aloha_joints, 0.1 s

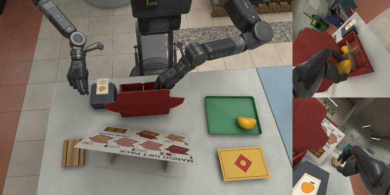R joints 36 98 -69 132 -26 -39 114, 418 -381 161, 57 0 -82, 82 0 57, 13, tips 15 33 124, 24 61 126, 6 60 125, -10 41 66, -21 39 60. L joints 67 32 -75 111 63 -56 -2, 423 -19 128, 18 -5 -98, -24 97 -9, 45, tips 15 -14 124, 24 -71 125, 7 -76 125, -10 -42 56, -22 -42 51. Torso joints 310. Base. Camera 799 -111 894, -40 0 -92, 8 100 -3
[1.165, 0.562, -1.305, 1.942, 1.105, -0.977, -0.041, 0.46, 0.015, -0.014, 0.124, 0.024, -0.071, 0.125, 0.007, -0.076, 0.125, -0.010, -0.042, 0.056, -0.022, -0.042, 0.051, 0.634, 1.704, -1.201, 2.305, -0.461, -0.679, 1.991, 0.13, 0.015, 0.033, 0.124, 0.024, 0.061, 0.126, 0.006, 0.060, 0.125, -0.010, 0.041, 0.066, -0.021, 0.039, 0.060, 0.310, 0.000, 0.000, 0.000]

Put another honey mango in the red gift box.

[1.176, 0.448, -1.317, 1.837, 1.244, -0.926, -0.256, 0.31, 0.016, -0.034, 0.121, 0.023, -0.061, 0.123, 0.006, -0.067, 0.123, -0.010, -0.042, 0.056, -0.022, -0.042, 0.051, 0.634, 1.704, -1.201, 2.305, -0.461, -0.680, 1.990, 0.13, 0.015, 0.033, 0.124, 0.024, 0.062, 0.126, 0.006, 0.060, 0.125, -0.010, 0.041, 0.066, -0.021, 0.039, 0.060, 0.310, 0.000, 0.000, 0.000]
